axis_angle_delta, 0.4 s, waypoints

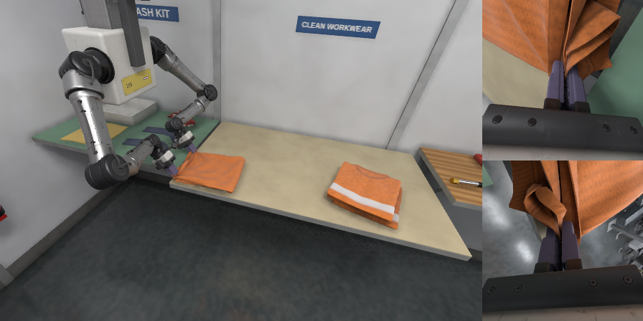R 278 -117 842, 58 0 -82, 82 -1 58, 5. L 282 97 841, 57 0 -82, -82 0 -57, 3. Base. Camera 789 -926 1555, -18 80 -57, 97 25 5

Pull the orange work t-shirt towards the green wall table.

right position: -0.3 0.0 -0.6; gripper: 0.0
left position: -0.2 0.0 -0.6; rotation: 0.01 0.00 -1.00 0.5; gripper: 0.0
base: 0.0 0.0 0.0
